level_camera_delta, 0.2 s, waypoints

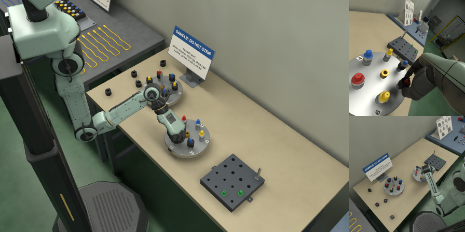R 5 1349 1038, 1 100 0, 70 -1 -71, 17, tips 12 30 148, 21 79 150, 8 53 76, -13 52 67. Base. Camera 2328, 0 75 66, 100 0 0

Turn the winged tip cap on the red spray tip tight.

R499500500500500500512t507493500i498511499m500500507r500497509 B500500501
